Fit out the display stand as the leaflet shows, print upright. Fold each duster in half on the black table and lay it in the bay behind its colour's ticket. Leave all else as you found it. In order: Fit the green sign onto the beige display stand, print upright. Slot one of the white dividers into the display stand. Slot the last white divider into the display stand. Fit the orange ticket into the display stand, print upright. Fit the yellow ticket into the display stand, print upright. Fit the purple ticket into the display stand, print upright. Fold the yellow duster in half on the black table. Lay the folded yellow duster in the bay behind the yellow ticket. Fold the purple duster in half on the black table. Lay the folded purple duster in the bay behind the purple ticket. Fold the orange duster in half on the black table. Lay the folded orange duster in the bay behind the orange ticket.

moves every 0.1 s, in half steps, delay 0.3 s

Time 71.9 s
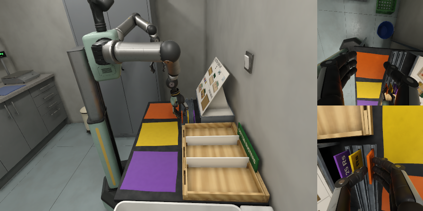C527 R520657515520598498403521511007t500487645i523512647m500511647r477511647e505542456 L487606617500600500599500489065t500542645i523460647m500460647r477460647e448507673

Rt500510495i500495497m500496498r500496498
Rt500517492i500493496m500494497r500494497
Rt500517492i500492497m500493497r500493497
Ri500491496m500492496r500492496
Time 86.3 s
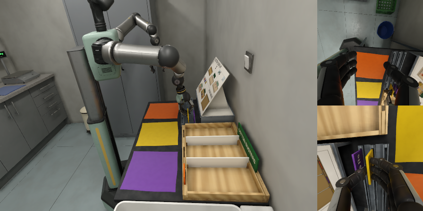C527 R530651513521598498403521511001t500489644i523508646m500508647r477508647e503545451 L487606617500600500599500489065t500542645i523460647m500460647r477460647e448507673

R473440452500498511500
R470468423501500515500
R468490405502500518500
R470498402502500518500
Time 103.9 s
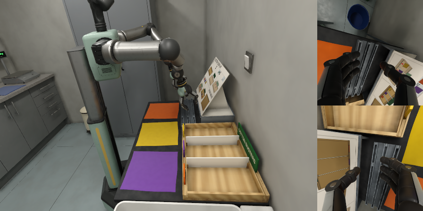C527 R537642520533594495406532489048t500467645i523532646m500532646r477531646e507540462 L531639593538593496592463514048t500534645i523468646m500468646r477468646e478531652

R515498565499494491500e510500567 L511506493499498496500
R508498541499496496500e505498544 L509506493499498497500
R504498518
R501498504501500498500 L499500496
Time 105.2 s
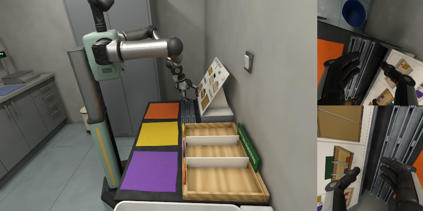C527 R544642543542591495410540483048t500467645i523532646m500532646r477531646e511541482 L536643591542591495590460517048t500534645i523468646m500468646r477468646e479534650

hold
B495498498
B486495494
B475491489
R489492494 B466488485
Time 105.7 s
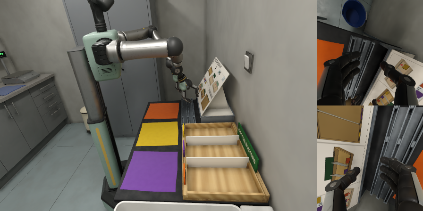C527 R544643543542591495410540483048t500467645i523532646m500532646r477531646e510541481 L536643591542591495590460517048t500534645i523468646m500468646r477468646e479534650

B457485481
B450483477
B445481475
B441480474
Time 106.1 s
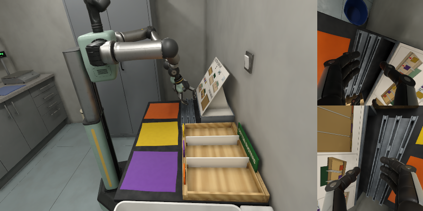C527 R533643532541591494409540486048t500467645i523532646m500532646r477531646e495541469 L527643580541591494591460513048t500534645i523468646m500468646r477468646e470534639

B438479472
B437479471
B437479472
B440479473
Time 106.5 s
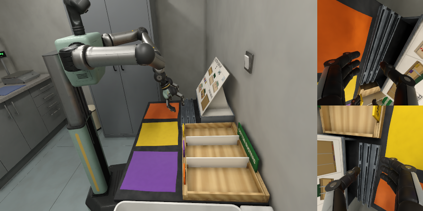C527 R508642509541591491409540494048t500467645i523532646m500532646r477531646e464541450 L506643558541591491591460506048t500534645i523468646m500468646r477468646e454534621

B442480474
B448482476
B455485480
B462487483
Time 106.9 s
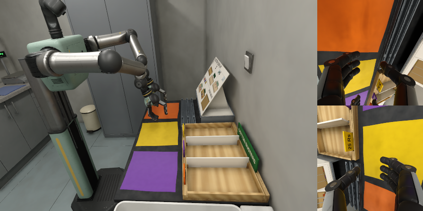C527 R479642487540591487409541501048t500467645i523532646m500532646r477531646e431541432 L481642535540591487591460499048t500534645i523468646m500468646r477468646e435534603

B472490487
B482493491
B492497496
hold
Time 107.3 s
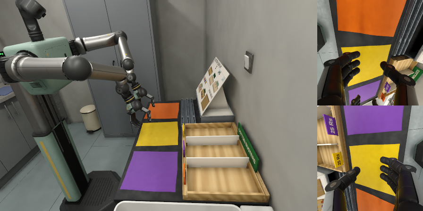C527 R458642473539591485409541507048t500467645i523532646m500532646r477531646e409542422 L463642521539591485591459493048t500534645i523468646m500468646r477468646e422534592

hold
hold
hold
hold
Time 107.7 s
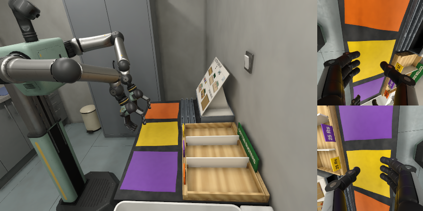C527 R455643471539591484409540508048t500467645i523532646m500532646r477531646e407542421 L460643519539591485591460492048t500534645i523468646m500468646r477468646e421534591

hold
hold
hold
hold
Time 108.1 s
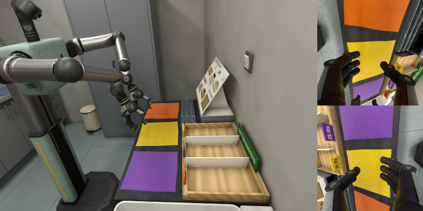C527 R455642471539591484409541508048t500467645i523532646m500532646r477531646e407541421 L460642519539591484591459492048t500534645i523468646m500468646r477468646e421534591

R487516500502500501500 L485516499503500497500
R473536499506498500500 L470536495505498493500
R456562497510498502500 L453560494509498488500
R451580495513498500500 L448576492511496487500
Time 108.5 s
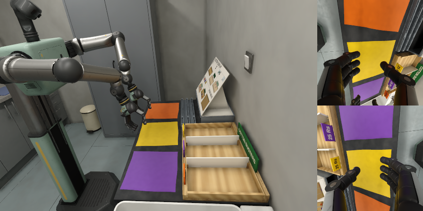C527 R455643471539591485409540508048t500467645i523532646m500532646r477531646e407542420 L460643519539591485591459492048t500534645i523468646m500468646r477468646e421535590

R453592496513498500500 L450590490511496487500e506588455
R465588496510498502500 L462588495508498490500e496590469
R483576500506498500500 L477576498505500493500
R497556501 L497556501501500496500e492550493
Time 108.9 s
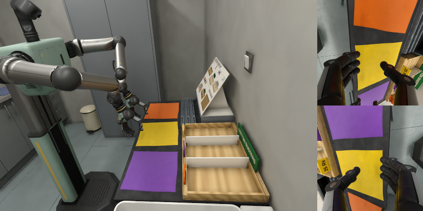C527 R447655471538592491408539509048t500467645i523532646m500532646r477531646e404550416 L452655518545589490588454491048t500534645i523468646m500468646r477468646e423543584

R502540501 L503542503e489544507
R502532501 L501534503e490534503
R502516501 L500518500e496518501
R498514499
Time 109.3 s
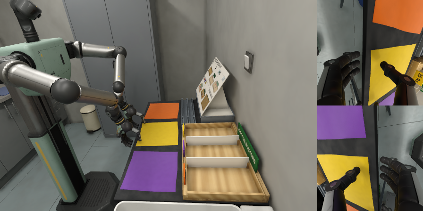C527 R443673471538592496408538510048t500467645i523532646m500532646r477531646e401561414 L448673517550586495586450490048t500534645i523468646m500468646r477468646e421561580

hold
Rt500500501 Lt500498500
R498512499t500500502 L500506500t500498501
R487510502 L489506500t500498501
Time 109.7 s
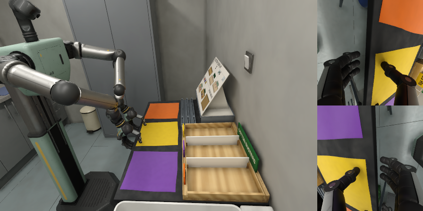C527 R443675471540592495409540510048t500466644i523532646m500532646r477531646e401562415 L447675518551586494585449491050t500535644i523468646m500468646r477468646e420563580

R473510503 L478506503t500497501
R464508504 L470504502
R458506504t500506500e500500500 L465504502t500492500
R452504504t500511500 L460502505t500489499
